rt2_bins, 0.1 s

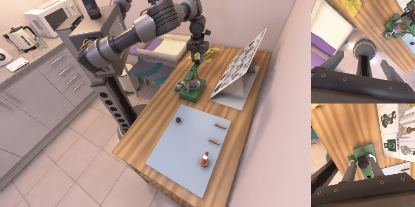R 571 -74 204, 0 0 -100, 83 -56 0, 41. L 367 122 413, 0 0 -100, 0 -100 0, 110. Camera 484 -844 766, -19 63 -76, 98 7 -19

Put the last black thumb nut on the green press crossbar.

0 126 122 137 128 128 138 160 128 128 128 128 128 128 0
